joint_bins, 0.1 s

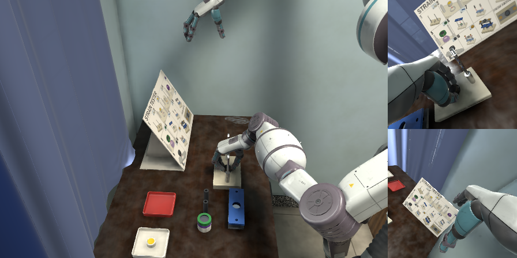R joints -4 146 -36 109 33 17 101, 529 -626 469, 0 0 -100, 100 0 0, 119, tips 21 -14 152, 30 130 154, 6 130 155. L joints 59 5 -93 94 12 -80 82, 504 -275 48, 2 -1 -100, -97 24 -2, 25, tips 22 -35 153, 33 -81 155, 9 -80 154. Torso joints 560. Base. Camera 786 710 976, -12 -80 -59, -99 16 -2

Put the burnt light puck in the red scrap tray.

128 128 128 128 128 128 128 255 128 128 128 128 128 128 128 128 128 128 128 128 128 128 128 128 19 128 128 128 128 128 128 128 128 128 128 128 128 128
